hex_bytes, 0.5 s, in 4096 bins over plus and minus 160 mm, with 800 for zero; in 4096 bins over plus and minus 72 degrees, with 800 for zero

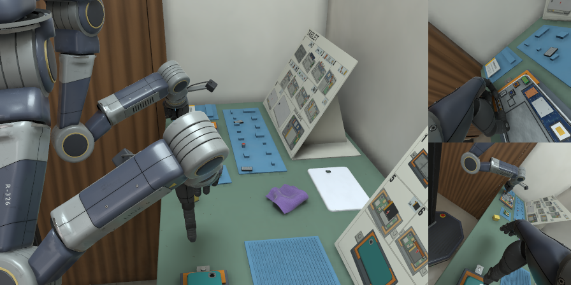R -52 444 628, -1 100 9, -5 -9 100, 96, tips 15 -12 123, 21 106 124, 4 106 125, -13 107 122, -28 104 102. L -111 545 1202, 0 100 2, 8 2 -100, 19, tips 17 -23 106, 18 -70 108, 6 -45 62, -10 -42 56, -22 -42 51. Base. Camera 559, -1 44 90, 100 3 0

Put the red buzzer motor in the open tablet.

80080080080080080000080080080080080080080080080080080080080080080080E8097D9800800800CFC7F87F27F27F27FA7F480081386680781784F80681B84A800800800
